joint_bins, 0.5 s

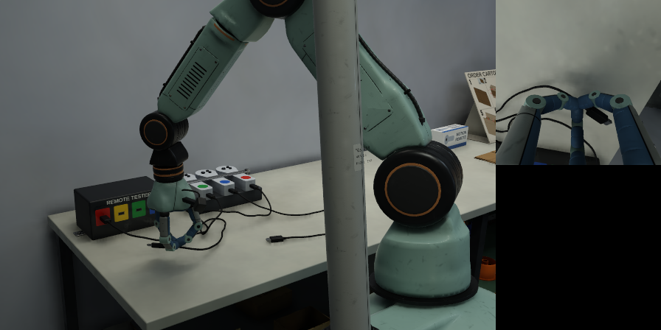R joints -28 27 110 -10 39 -34, 388 208 43, -2 -6 -100, 33 94 -6, 0, tips 0 -6 133, 7 2 133, -7 2 133. Torso joints 258. Base. Camera -528 681 525, 78 -56 -29, -58 -82 1

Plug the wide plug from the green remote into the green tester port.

137 136 103 133 152 212 55 128 128 128 128 128 128 128 128 128 128 128 128 128
